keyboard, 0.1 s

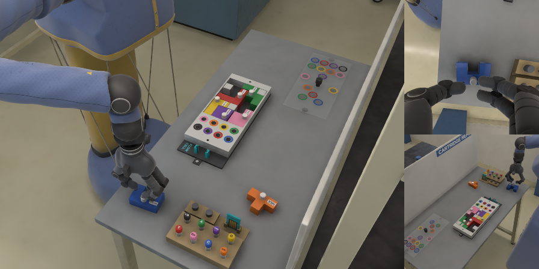R -164 996 697, 3 100 -1, 92 -3 -39, 21, tips 0 -23 158, 15 21 160, -15 21 160. Base. Camera 1916, 1 74 68, 100 -1 0

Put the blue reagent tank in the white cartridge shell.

> d1 f3 s1 x1
